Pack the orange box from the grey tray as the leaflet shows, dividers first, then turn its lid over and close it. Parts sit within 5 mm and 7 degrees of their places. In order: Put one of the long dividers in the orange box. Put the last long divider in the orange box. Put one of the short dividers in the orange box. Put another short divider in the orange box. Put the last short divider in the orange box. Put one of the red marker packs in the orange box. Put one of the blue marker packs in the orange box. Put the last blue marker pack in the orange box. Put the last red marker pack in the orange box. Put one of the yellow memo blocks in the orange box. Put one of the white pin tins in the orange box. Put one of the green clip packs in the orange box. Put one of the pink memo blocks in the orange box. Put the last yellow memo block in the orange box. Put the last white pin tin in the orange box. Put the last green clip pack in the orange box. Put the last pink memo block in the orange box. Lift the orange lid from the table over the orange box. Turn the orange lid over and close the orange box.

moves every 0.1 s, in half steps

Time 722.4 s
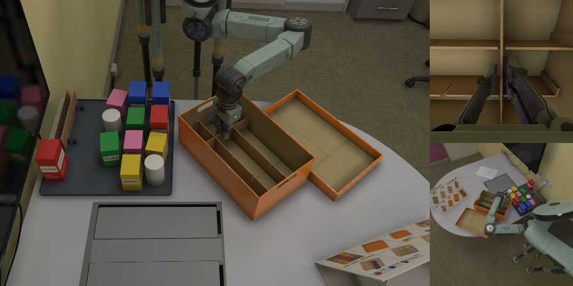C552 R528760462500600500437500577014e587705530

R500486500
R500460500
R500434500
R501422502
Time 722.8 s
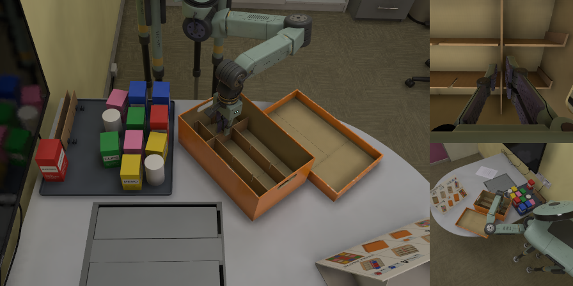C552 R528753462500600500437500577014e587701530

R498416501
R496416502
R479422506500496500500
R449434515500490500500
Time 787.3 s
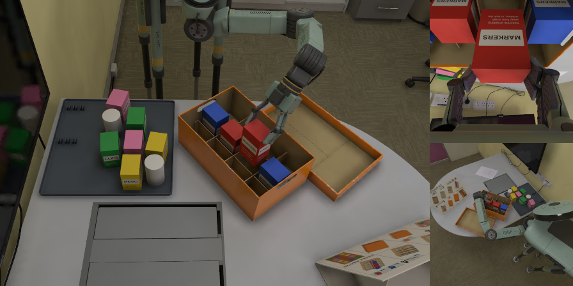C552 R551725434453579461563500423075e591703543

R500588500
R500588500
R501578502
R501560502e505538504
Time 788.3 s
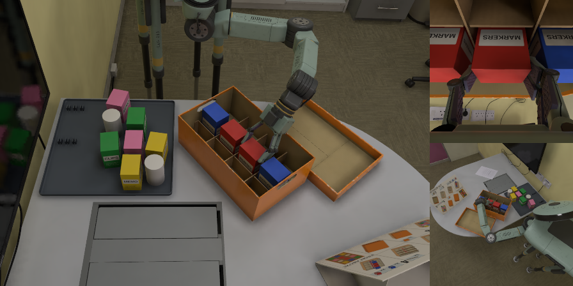C552 R551745434453579461563500423075e593716546

R500500500500500500510
R500500500500500500505
hold
hold
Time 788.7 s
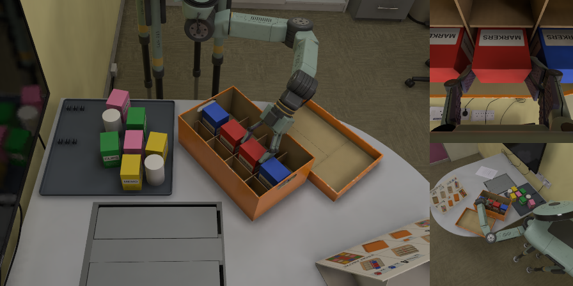C552 R551745434453579461563500423080e593716546

R500486500
R500458500
R498432501
R498418501
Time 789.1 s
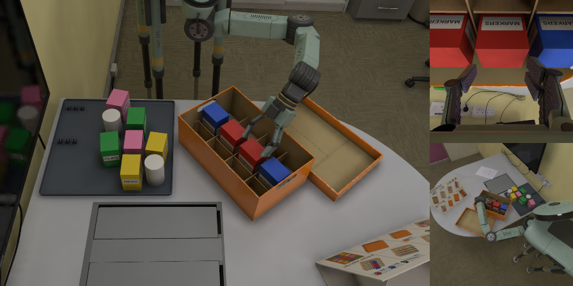C552 R551738434453579461563500423080e592711545

R481424498503504496500
R453438492504510491500
R421464486506514486500
R400492484507518483500
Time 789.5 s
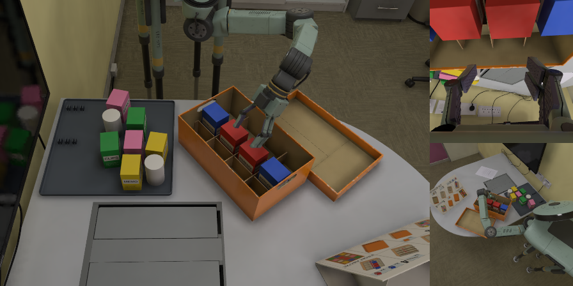C552 R542725433456583466559498419080e589701538

R388510483508520480500e466466425
R384516483507522478500
R388516483507522478500
R386516484507522478500
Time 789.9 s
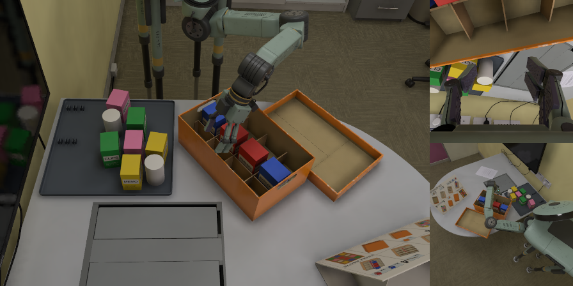C552 R516728429466592479543495410080e581693522

R386516484508520480500
R391516484508520480500
R386516484507522478500
R388516483507522478500
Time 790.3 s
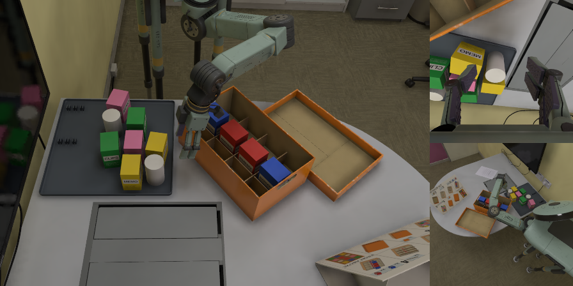C552 R492732426478597489528495404080e565686504

R385514482507522478500e401494416
R390514482508520480500e398518415
R386516484508520480500e388520420
R388518483507520478500e376510433
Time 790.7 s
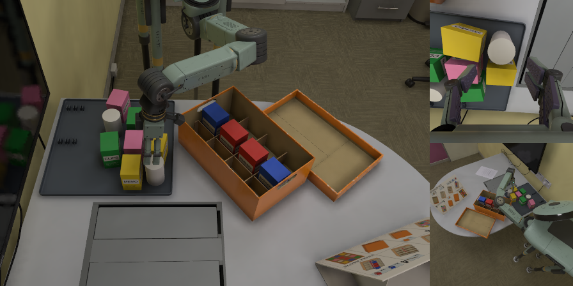C552 R469735422491600497513498401080e543687487

R403514486504518482500
R423508490503514487500
R455506491501508493500
R482502496501504497500
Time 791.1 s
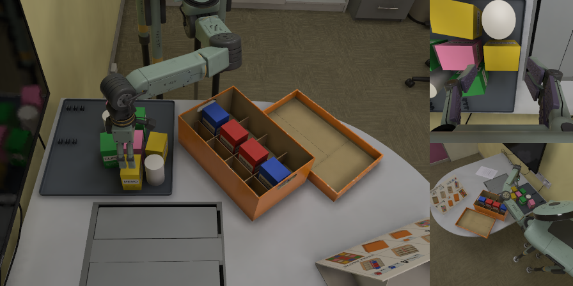C552 R455736420500600500504500400080e524688479

hold
hold
R503526501500500500504
R503552501
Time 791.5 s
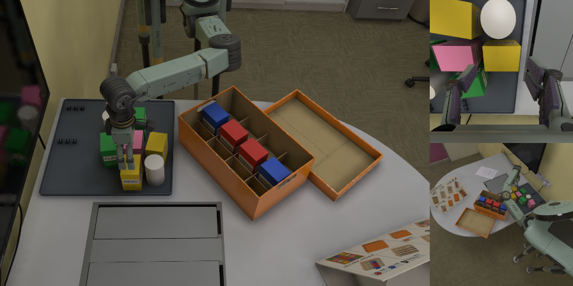C552 R456740420500600500504500400081e523688479

R502566499500498500500
R500562500
R501552502
R500540500
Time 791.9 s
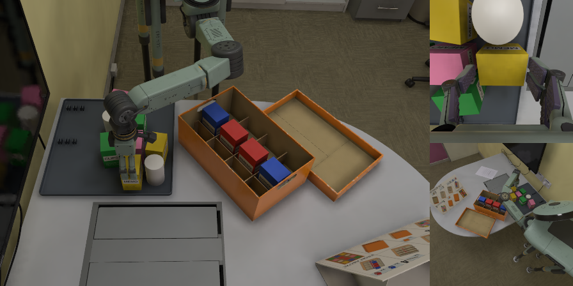C552 R456752420500600500505500400084e526694477

R500522500
R500508500
hold
hold
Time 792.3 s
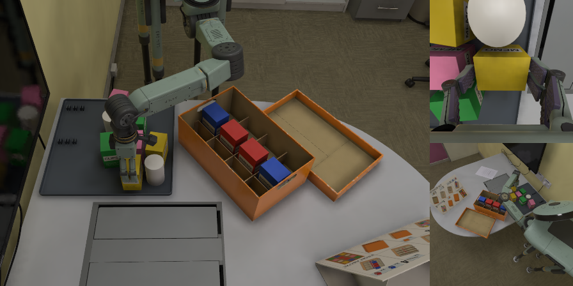C552 R456754420500600500505500400084e526695477

R500498500500500500488
hold
hold
hold
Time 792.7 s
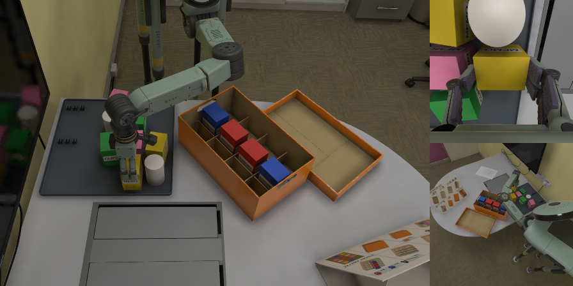C552 R456754420500600500505500400076e526695477

hold
R500500500500500500495
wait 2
R500472500
R500442500
R498416501
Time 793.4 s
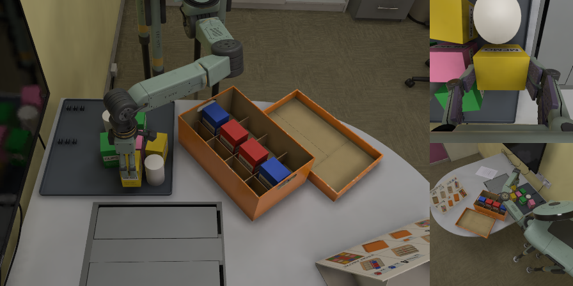C552 R456746420500600500505500400076e525692478

R500406500
R504404498
R508406498500498500500
R527410495497494499500
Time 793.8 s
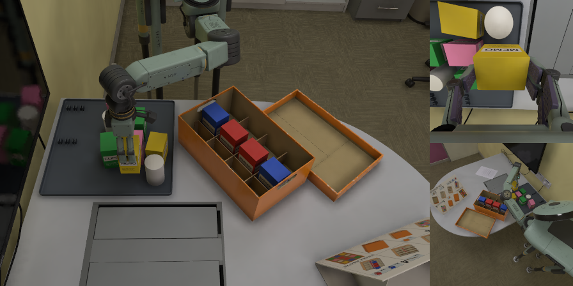C552 R457727420500600500506500400076e522684480

R550418493497490499500
R579442487497486499500
R597464484496482497500
R608484483496478497500
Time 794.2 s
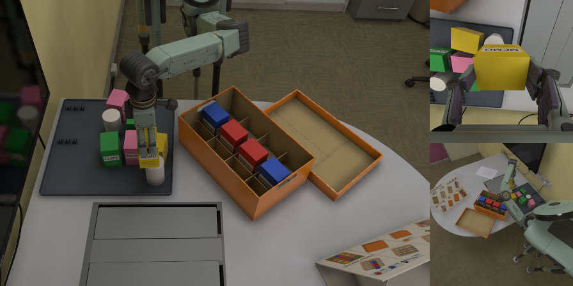C552 R474716417501600497517497401076e528678485

R611492484495478498500
R613496483495478498500
R613496480496478497500e552506523
R616496481496476497500
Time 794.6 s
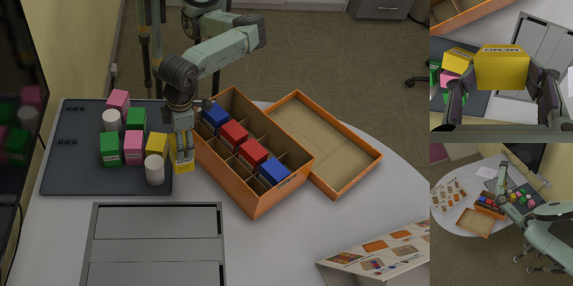C552 R498715413503600495532494406076e541677490

R612498481496478497500
R610496482495478498500
R614496482495478498500
R613498483496478497500
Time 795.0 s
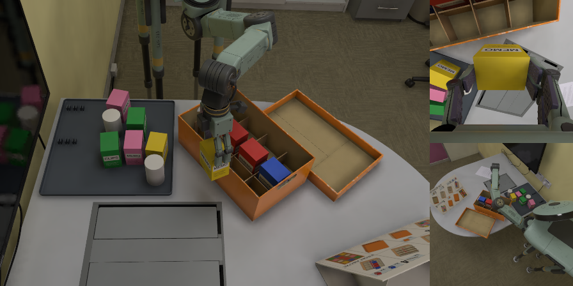C552 R521715410505600492547491412076e549678495

R613498483495478496500
R608496483494478496500
R605496482495478498500
R583496487497484499500
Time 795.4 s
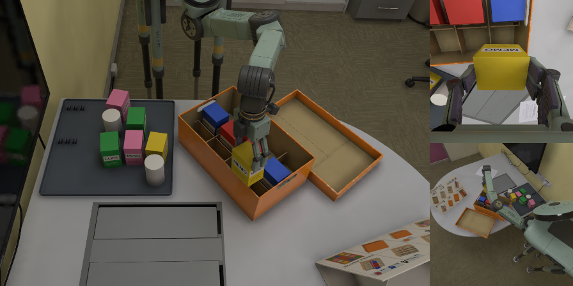C552 R543715406507599490560488421076e553679498

R560498490496488497500
R527498495
R508498498
R500498500500500500500
hold
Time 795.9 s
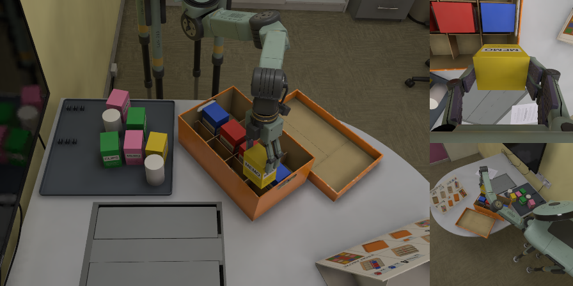C552 R549715405509599489563486423076e554680498

R498502501
R498526501
R500556500
R503582501
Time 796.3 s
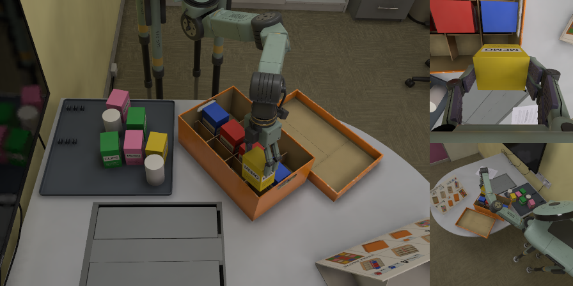C552 R549720405509599489563486423076e557682499

R500590500
R500592500
R500590500
R500584500
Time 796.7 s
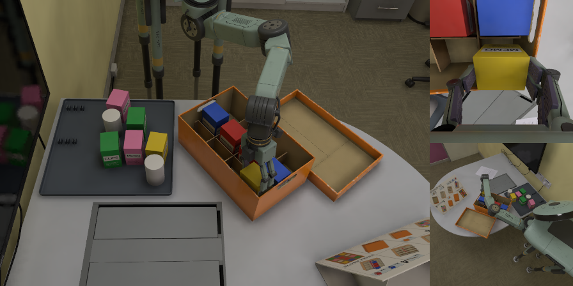C552 R549740405509599489563486423076e562689500

R498576501
R498556501
R501536502
R501514502
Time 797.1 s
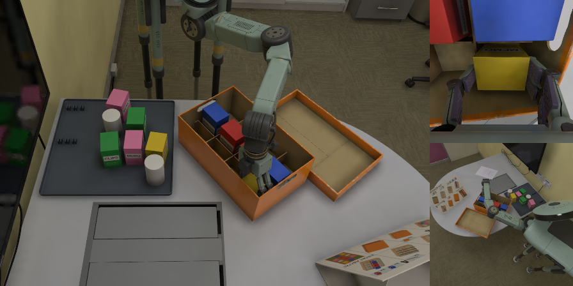C552 R549752405509599489563486423076e565695500

hold
R500500500
hold
R500502500500500500510
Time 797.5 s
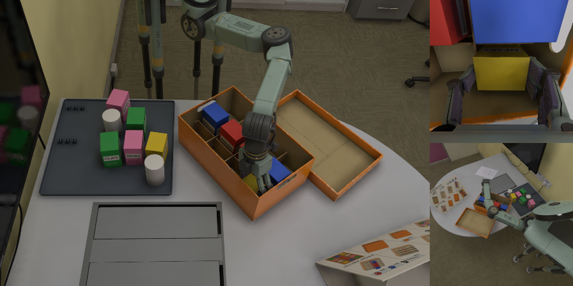C552 R549753405509599489563486423076e565695500

R500502500500500500504
hold
hold
R500498500499500498500
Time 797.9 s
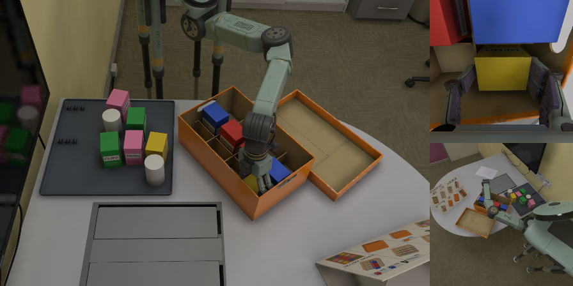C552 R549753405509599489563486423080e565695500

R502492499488500490500
R503484496477500480500
R502480499469500475500
R499480498470500477500e521482532
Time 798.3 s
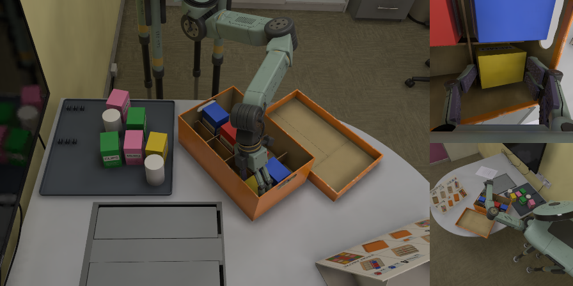C552 R549750405522594473559465427080e568690505

R499482498482500487500e515502517
R501478497e509512504
R502462499
R498442501e496494497
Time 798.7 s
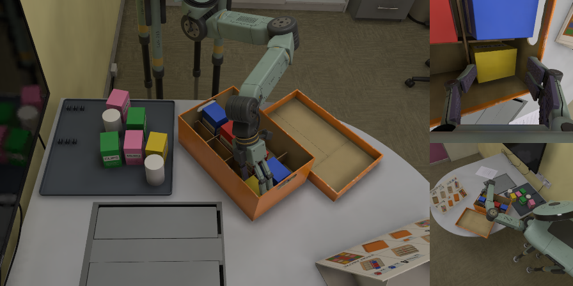C552 R549744404526591468558459430080e570690507

R492424502502504499500e494492496
R487422505504508498500e489486496
R468428507506520499500e486484494
R452446511509528500500e488502486
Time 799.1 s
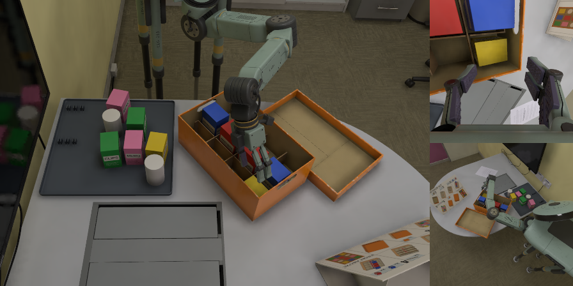C552 R545728406523592468551461423080e568688506

R439470513511534499500e491510482
R437494512511536499500
R437508514511536499500
R436510515511538499500
